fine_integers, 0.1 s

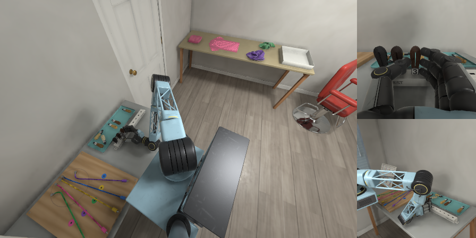R 609 -77 54, 99 12 3, 12 -99 -5, 20, tips 0 -25 176, 30 17 178, 0 18 179, -30 18 178. Base. Camera -25 140 968, 28 -50 -82, -87 -49 0
60886,-7712,5435,-21095,-683,-21568,1990,0,-2545,17616,3034,1724,17815,0,1775,17850,-3034,1758,17794,0,0,0

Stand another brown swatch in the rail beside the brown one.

60892,-7719,5404,-21101,-678,-21561,502,0,-2246,17516,3034,1524,17715,0,1575,17850,-3034,1477,17728,2,0,3
